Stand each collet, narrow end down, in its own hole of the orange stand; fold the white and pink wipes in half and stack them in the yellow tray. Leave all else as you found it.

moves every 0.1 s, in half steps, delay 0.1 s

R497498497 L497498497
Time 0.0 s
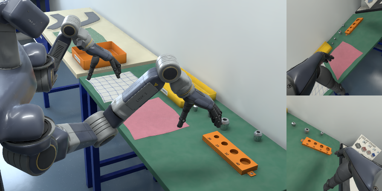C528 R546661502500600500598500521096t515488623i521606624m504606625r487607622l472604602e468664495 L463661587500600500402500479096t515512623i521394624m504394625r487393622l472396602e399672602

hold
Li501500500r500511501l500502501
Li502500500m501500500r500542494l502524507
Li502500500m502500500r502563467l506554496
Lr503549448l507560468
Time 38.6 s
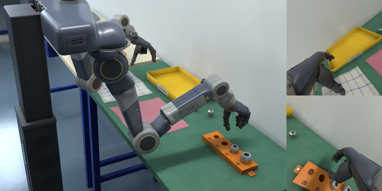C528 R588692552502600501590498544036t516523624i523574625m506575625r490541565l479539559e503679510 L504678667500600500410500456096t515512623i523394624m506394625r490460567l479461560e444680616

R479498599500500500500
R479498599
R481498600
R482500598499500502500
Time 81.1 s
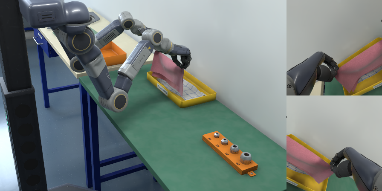C528 R548670634526596513586471543000t516544622i523554625m506553624r490543556l478542551e473677569 L523670685526596513414529457000t516453620i524447625m506449622r490457556l478458551e426677664

hold
hold
hold
L497500496
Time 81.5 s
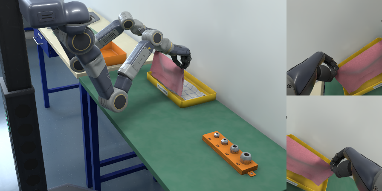C528 R548670634526596513586471543000t516544622i523554625m506553624r490543556l478542551e473677568 L523670685526596513414529457000t516453620i524447625m506449622r490457556l478458551e426677664

hold
hold
hold
hold
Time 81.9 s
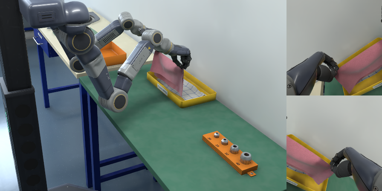C528 R548670634526596513586471543000t516544622i523554625m506553624r490543556l478542551e473677568 L523670685526596513414529457000t516453620i524447625m506449622r490457556l478458551e426678664

hold
hold
hold
hold
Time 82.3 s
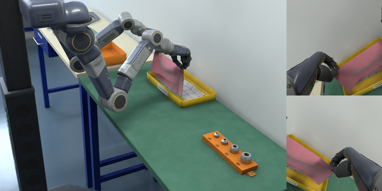C528 R548670634526596513586471543000t516544622i523554625m506553624r490543556l478542551e473677568 L523670685526596513414529457000t516453620i524447625m506449622r490457556l478458551e426678664

hold
hold
R500516500 L500514500
R502536501 L502532501
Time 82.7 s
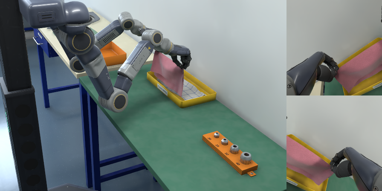C528 R548670634526596513586471543000t516544622i523554625m506553624r490543556l478542551e473678568 L523671685526596513414529457000t516453620i524447625m506449622r490457556l478458551e425678663

R506554501 L505552503
R512564503 L511564505
R523562511501500498500 L523562511501500498500
R536556517 L535556519
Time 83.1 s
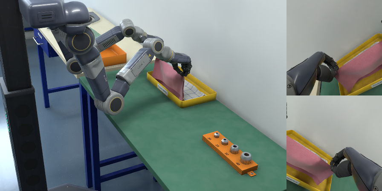C528 R550683635526596513586471543000t516544622i523554625m506553624r490543556l478542551e469679566 L525683686526596513414529457000t516453620i524447625m506449622r490457556l478458551e421680662

R547552523 L544552523
R550548526 L550548524
R550546526 L550546524
R549544523 L549544523
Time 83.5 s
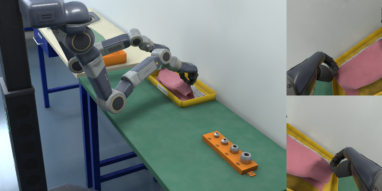C528 R561695640526596513586471543000t516544622i523554625m506553624r490543556l478542551e474677569 L536695691526596513414529457000t516453620i524447625m506449622r490457556l478458551e427677664

R547542523 L547544523
R545540522503500499500 L545540522
R536532517 L536532517
R524522514 L525522512
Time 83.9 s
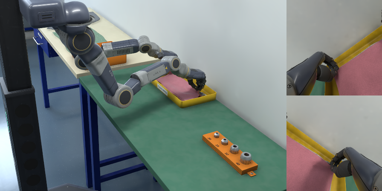C528 R572705645526596513586471543000t516544622i523554625m506553624r490543556l478542551e480673573 L546705696526596513414529457000t516453620i524447625m506449622r490457556l478458551e434673667

R510508507 L511510505
R502500501
L498496499
R498498499
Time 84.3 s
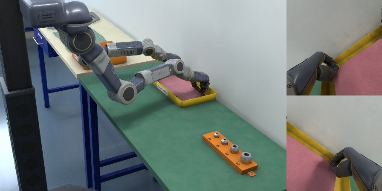C528 R574707647526595514586470543000t516544622i523554625m506553624r490543556l478542551e481672574 L549707698526596513414529457000t516453620i524447624m506449622r490457556l478458551e435672667

Ri499492497
Rt500504498i499496498m500498498r500499502l500499501 L498500499t501500500i499502499m500499501r500501502l500501501
R498500499t499494501i500504500m500506500r500499503l501498505 L498500499t500510502i500495500m500492502r500501504l501502505
Rt499487502i500509500m500511501r500498508 Lt499517504i501490501m500488503r500503507l500501505
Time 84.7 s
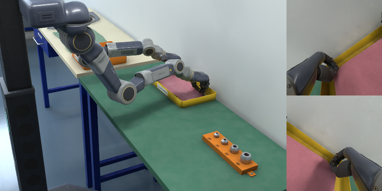C528 R574707647526595514586470542000t516543622i523555625m506553624r490543557l478541552e481672574 L549707698526596513414529457000t516454621i524446625m506448623r490458557l478459551e435672667

R496496498t499486502i501510500m500511501r500498507 L498496499t499516504i501490501m500489502r500502507l501501507
R495482497499500502500m500506501l500500502 L495480497499500502500i500494501r500501505
R493462497497500505500i500502501r500500502l500500502e515492496 L491460496498500504500l501501503
R486436489495500511500r500500502 L482438496496500509500r500500502
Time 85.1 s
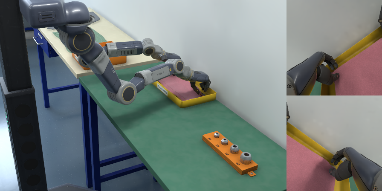C528 R574705647525596513586472543020t515530624i524565625m506564625r490540565l478540556e483671574 L548705697525596513414528457019t515470625i524436626m506436625r490460565l479461559e435672667

R478420476493500514500t500496500i500504500m500504500l500500502 L469422496493500514500t500503500i500497500m500498500r500500501e511486519
R464420460491500518500t500488500i500513500m500512500 L444420495490500520500t500511500i500489500m500489500
R451428445490500522500t500480500i500520500m500520500 L424430497490500522500t500519500i500481500m500481500
R444438436487500523500t500475500i500524500m500524500l501499501 L415438497490500522500t500524500i500476500m500476500
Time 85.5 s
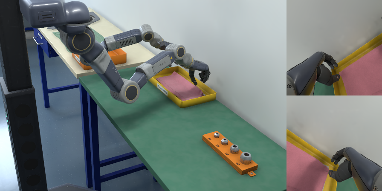C528 R567689640514599508588484544037t515521624i524573626m506573625r490540566l478540559e485670572 L539689696514599507412516456033t515477625i524429626m506429625r490460566l479461560e436671670

R445446434488498521500t500474500i500525500m500525500 L414446499490500522500t500526500i500475500m500475500
R455456441492500516500t500479499i500520499m500521500 L426458498492502516500t500524498i500480499m500477500
R464468456495500511500t500488498i500511498 L443470499495502511500
R479482474 L467484500497500507500i500494498
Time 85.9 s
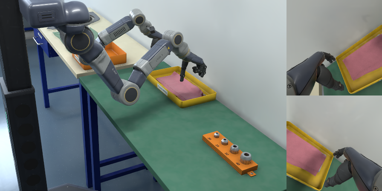C528 R556678627502600501590498544096t515490624i524603625m506603626r490540566l479539559e485671570 L522678695502600501410503456096t515509624i524398625m506397626r490460566l479461560e434671672

R493494492498500504500
hold
hold
hold
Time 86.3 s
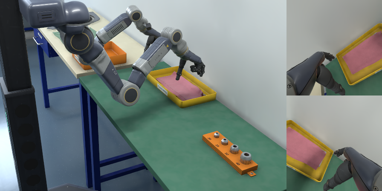C528 R555677625500600500589500545096t515488623i524606624m506606625r490540566l479539559e485670570 L519677696500600500410500455096t515512623i524394624m506394625r490460566l479461560e434671672

hold
hold
hold
hold
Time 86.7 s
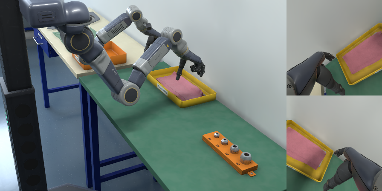C528 R555677625500600500589501545096t515488623i524606624m506606625r490540566l479539559e485670570 L519677696500600500410500456096t515512623i524394624m506394625r490460566l479461560e434671672

hold
hold
hold
hold
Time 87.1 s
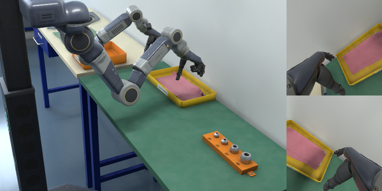C528 R555677625500600500589501545096t515488623i524606624m506606625r490540566l479539559e485670570 L519677696500600500410500456096t515512623i524394624m506394625r490460566l479461560e434671672

done
